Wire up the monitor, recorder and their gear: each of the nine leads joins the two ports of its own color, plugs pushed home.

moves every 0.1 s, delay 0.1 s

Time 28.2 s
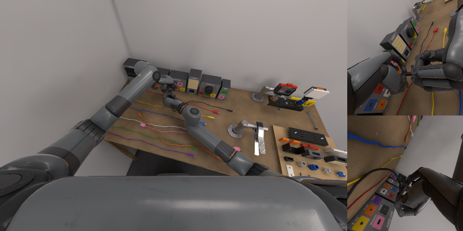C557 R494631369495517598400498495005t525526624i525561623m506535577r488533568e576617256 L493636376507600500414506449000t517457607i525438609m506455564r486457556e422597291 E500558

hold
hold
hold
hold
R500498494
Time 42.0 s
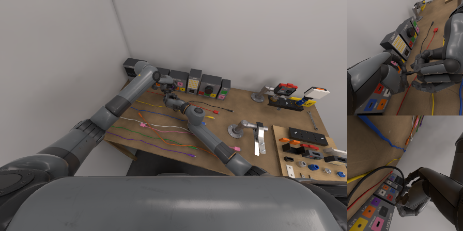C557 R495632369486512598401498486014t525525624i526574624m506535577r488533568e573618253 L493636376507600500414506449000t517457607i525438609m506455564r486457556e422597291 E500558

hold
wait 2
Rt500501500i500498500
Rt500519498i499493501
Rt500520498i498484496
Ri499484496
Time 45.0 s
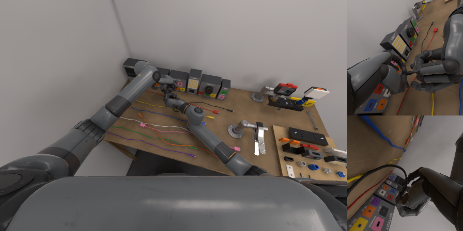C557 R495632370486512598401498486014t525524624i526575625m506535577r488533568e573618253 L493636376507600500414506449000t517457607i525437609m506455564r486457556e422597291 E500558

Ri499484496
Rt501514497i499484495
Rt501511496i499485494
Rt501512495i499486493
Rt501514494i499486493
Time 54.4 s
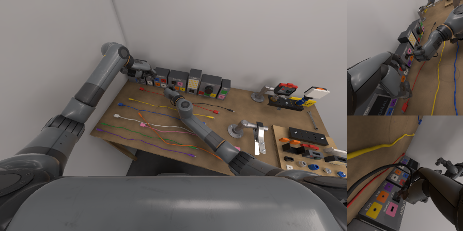C557 R498634386521519596402498521000t527541622i524552619m506535577r488533568e565616266 L463618382506600500414506450018t518478607i526430609m506456575r487460566e408589290 E500558

R500499500
hold
hold
hold
Rt498482502i501515505
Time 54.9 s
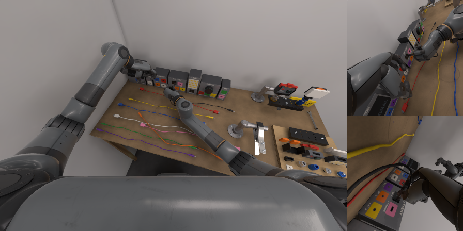C557 R498634386521519596402498521000t527541622i524552619m506535577r488533568e565616266 L463618382506600500414506450018t518478607i526430609m506456575r487460566e408589290 E500558

Rt499477502
Rt499477501i501516505
Rt499484500i501514502
Ri501513501
Rt500496500i501512500
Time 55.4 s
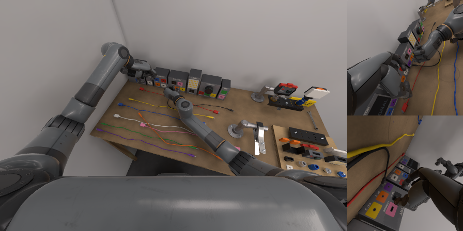C557 R498634386521519596402498521021t525516624i526572625m506535577r488533568e565616266 L463618382506600500414506450018t518478607i526430609m506456575r487460566e408589290 E500558

Ri501510500
hold
hold
R499491492
R499483482
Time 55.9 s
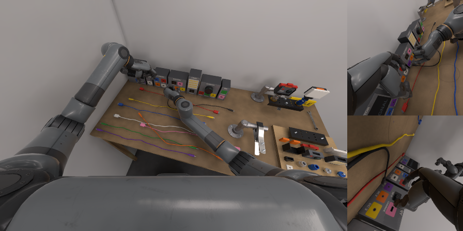C557 R498633386521519596402498521029t525514624i527584625m506535577r488533568e565616266 L463618382506600500414506450018t518478607i526430609m506456575r487460566e408589290 E500558

R506479471
R513480466 L501500499
R511486475
R505493488
R501498497
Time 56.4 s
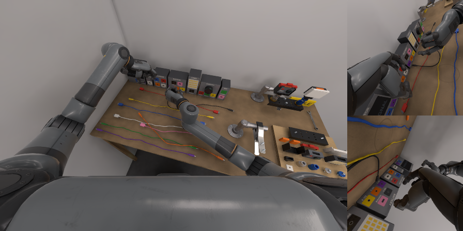C557 R502624373520519596402498521029t525514624i527584625m506535577r488533568e578615262 L463618382506600500414506450018t518478607i526430609m506456575r487460566e408589291 E500558

R500500500
hold
hold
R502499498 L502500498500498500500t499503500i500497500e497498499
R503498496500499500500 L504502496499496501500t500508502i501492501
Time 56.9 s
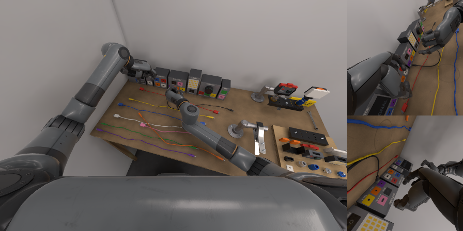C557 R502624372521519596402498521029t525514624i527584625m506535577r488533568e579614261 L463618382506600500414506449018t518478607i526429609m506456575r487460566e408589290 E500558

R504497491 L508505492499493501500t499514509i501486509
R507496487 L514507488498490502500t500515514i501483516
R511494482500499500500 L519509484497486503500t500517513i501484513
R513493478 L522510482498483503500t500518507i501484506
R514494475501499500500 L523512480497482504500t500517501i501486500
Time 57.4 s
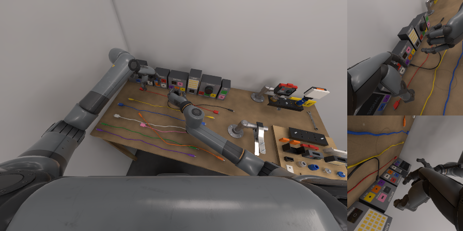C557 R506622365519519596402498519029t525514624i527584625m506535577r488533568e585613256 L470622375503600497425500434050t517499622i528407625m506456575r487460566e408592287 E500558

R515495473501498500500 L523512480497481504500
R516495472 L523512480497481503500
R516496472500499500500 L523512480497481503500
R515498472500499500500 L523514481497481504500
R516499472501499500500e513492468 L522517482497483504500
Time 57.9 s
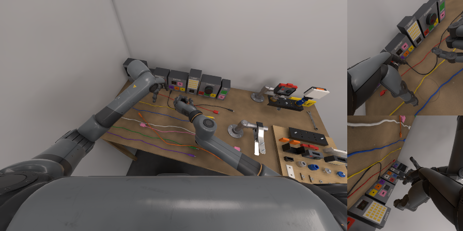C557 R514619350516519597401498517029t525514624i527584625m506535577r488533568e595610242 L482628364498600491453492412070t517513622i529395624m506456575r487460566e413600282 E500558

R516500473501499500500e510491465 L518521485498486503500
R515502474500498500500e504492462 L513524489498489502500
R512502477e498495462 L508526493499493501500
R510502481501499500500e493497465 L504526496499496501500
R508502486e490498471 L502522498
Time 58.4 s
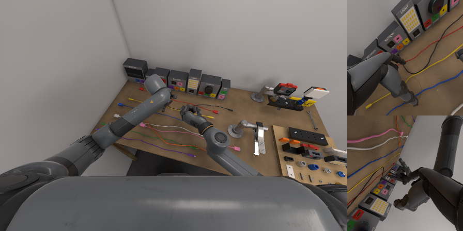C557 R522620336513518597401498514029t525514624i527584625m506535577r488533568e598606223 L490640357496599487473486405070t517513622i529395624m506456575r487460566e420606279 E500558

R506502490e490499477 L500517500500500500500
R503501495e493500487 L500510500
R501500498e496501494 L499505500
hold
hold
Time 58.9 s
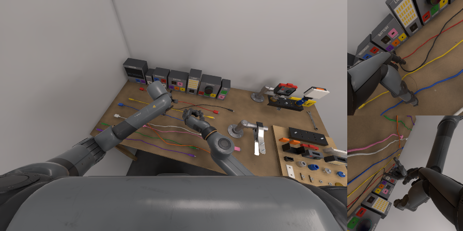C557 R525620332513517598401498514029t525514624i527584625m506535577r488533568e595605213 L490647357496599486474486405070t517513622i529395624m506456575r487460566e421608278 E500558

hold
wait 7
L501500499
L503502497
L503504497
L502505499
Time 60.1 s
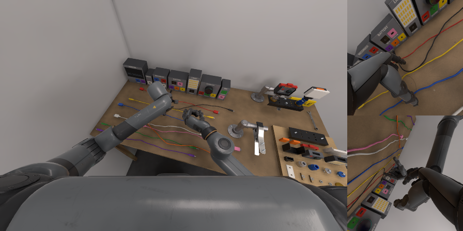C557 R525620332513517598401498514029t525514624i527584625m506535577r488533568e595605213 L491647356496599486474486405070t517513622i529395624m506456575r487460566e422608277 E500558

L501505500
L500505500
L500505500
L500504499
L500503499
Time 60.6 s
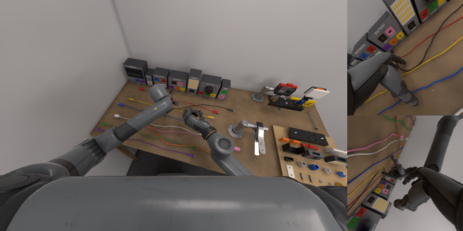C557 R525620332513517598401498514029t525514624i527584625m506535577r488533568e595605213 L491650356496599486474486405070t517513622i529395624m506456575r487460566e422608277 E500558

hold
hold
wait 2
L500502500
L500505500
hold
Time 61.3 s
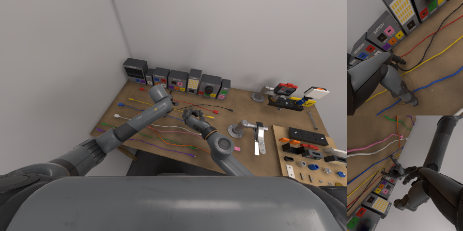C557 R525620332513517598401498514029t525514624i527584625m506535577r488533568e595605213 L491651356496599487474486404070t517513622i529395624m506456575r487460566e422609276 E500558

L500500500i500499500
hold
hold
hold
hold
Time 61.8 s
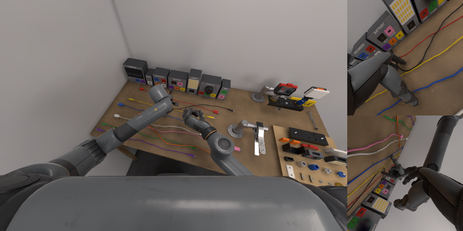C557 R525620332513517598401498514029t525514624i527584625m506535577r488533568e595605213 L491651356496599487474486404070t517513622i529396624m506456575r487460566e422609276 E500558

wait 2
Li500498499
L499501499
L498501495
L497501490
L495502483
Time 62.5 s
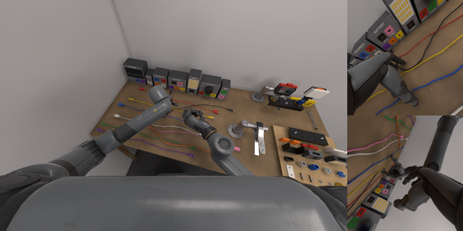C557 R525620332513517598401498514029t525514624i527584625m506535577r488533568e595605213 L491651355497599487474486404070t517513622i529396624m506456575r487460566e421609276 E500558

L493502477i500497499
L492502474
L492502472
L492502472
L492501472i500502501
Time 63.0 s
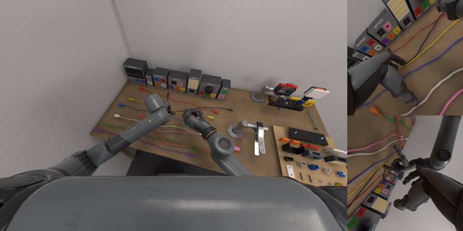C557 R525620332513517598401498514029t525514624i527584625m506535577r488533568e595605213 L487651342497599487474487404072t517513622i529391622m506456575r487460566e416611266 E500558

L492501472i500503501
L494500478
L499496496i499504501
L503489509
L503480509i500502501
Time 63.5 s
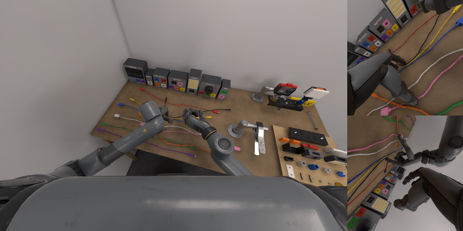C557 R525620332513517598401498514029t525514624i527584625m506535577r488533568e595605213 L485649334497599487474486404070t517513622i529395624m506456575r487460566e411612259 E500558

L502476504i500499500
L500478501e498496509
L500483500
L500491500
L500497500
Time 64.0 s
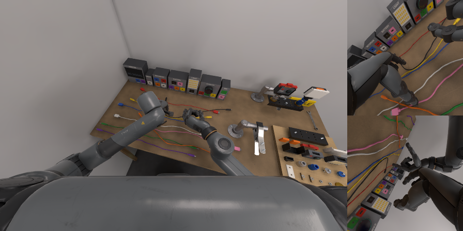C557 R525620332513517598401498514029t525514624i527584625m506535577r488533568e595605213 L485639336497599487474486404070t517513622i529396624m506456575r487460566e412611264 E500558

hold
hold
hold
hold
hold
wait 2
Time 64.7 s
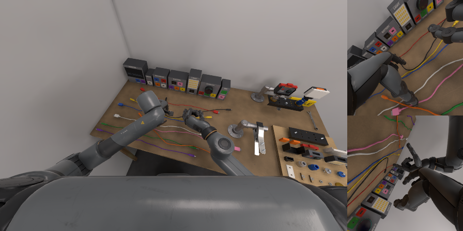C557 R525620332513517598401498514029t525514624i527584625m506535577r488533568e595605213 L485639335496599486474486404070t517513622i529396624m506456575r487460566e412611264 E500558

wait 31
L500500500500501500500t500497501i500501500
L498499502500502500500t500488502i499506501
L496498506501504499500t500484500i499511501
L495497512502508498500t500485496i499509499
L495497518502513498500t500488491
L498498525502516497500t501488485i500506493
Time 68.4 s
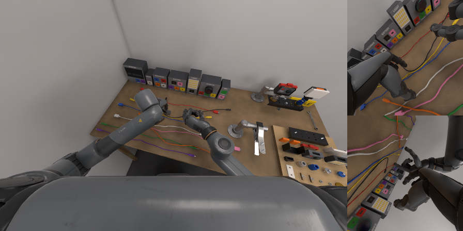C557 R525620332513517598401498514029t525514624i527584625m506535577r488533568e595605213 L484638338497599488467488406048t517497622i528408626m506456575r487460566e410609265 E500558

L500498531502519497500t500489488i499510487
L503498534502520497500t500489493i499511485
L505498535502520496500t500490498i500510490
L505498535503521496500t500495499i499510495
L505498535503521496500t500497500i499510499
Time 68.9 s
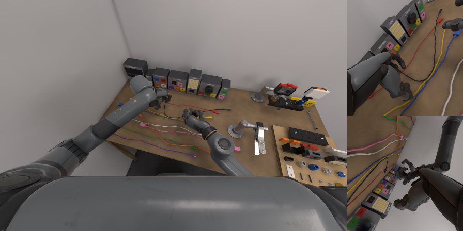C557 R525620332513517598401498514029t525514624i527584625m506535577r488533568e595605213 L485637355499600493436494423024t517480608i527423610m506456575r487460566e409602276 E500558

L505498535503521496500t500499500i500505500
L506499534503520495500i500505500
L506505532503519496500t500499500
L504513529503517497500t500498500
L503521520502512497500t500497500
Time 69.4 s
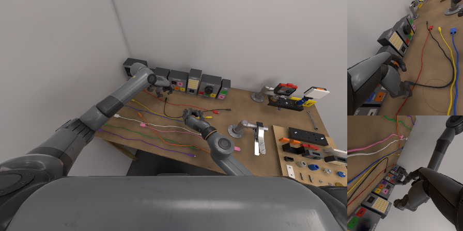C557 R525620332513517598401498514029t525514624i527584625m506535577r488533568e595605213 L488638374504600498412503453015t517477608i526433609m506456575r487460566e416593291 E500558

L502525511501507498500t500498499i500503499
L500524505t500499500i500501500
L500519502501501500500t500498499i500502499
L500511500t500499500i500499500
L500505500
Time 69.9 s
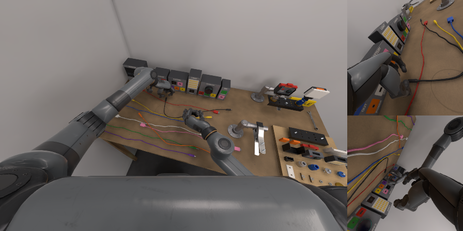C557 R525620332513517598401498514029t525514624i527584625m506535577r488533568e595605213 L489650381507600499407506465011t518474608i526436608m506456575r487460566e424592296 E500558

Li500498501
hold
hold
L499504499500498500500
L499509499500496500500
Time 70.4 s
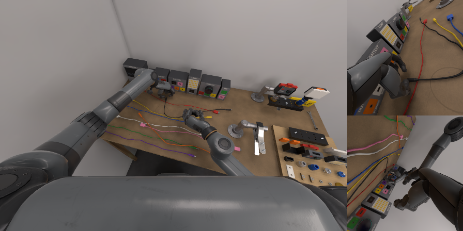C557 R525620332513517598401498514029t525514624i527584625m506535577r488533568e595605213 L489651381507600500407506464011t518473607i526434609m506456575r487460566e424593296 E500558

L499512499
L500512500500499500500
L500508500
L500504500
hold
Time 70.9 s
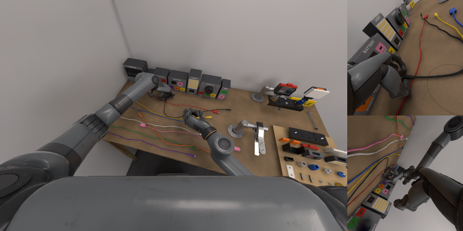C557 R525620332513517598401498514029t525514624i527584625m506535577r488533568e595605213 L489657380507600500408506461011t518473607i526434609m506456575r487460566e425595295 E500558

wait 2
Lt500498501i500503500
Lt500495500i500505500
hold
Li500505500
Li500505500
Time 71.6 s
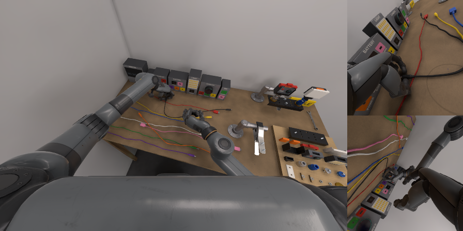C557 R525620332513517598401498514029t525514624i527584625m506535577r488533568e595605213 L488657380506600500408506461006t517470608i525438609m506456575r487460566e425594295 E500558

Li500505500
Lt500498500i500505500
Lt500497500i500505500
Lt500499500i500502499
Lt500496499i499504498m500500498r500500499
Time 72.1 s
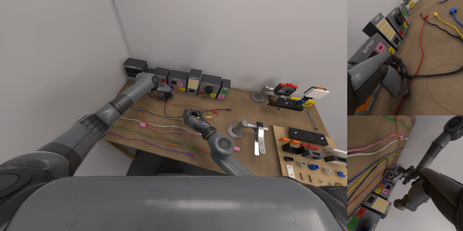C557 R525620332513517598401498514029t525514624i527584625m506535577r488533568e595605213 L488657380507600500408506461001t517468607i525445610m506456575r487460566e425595295 E500558

L500501500t501495498i500505497m500500497r500500497
hold
Lm500500497r500500497
Lm500500497r500500497
Lm500500497
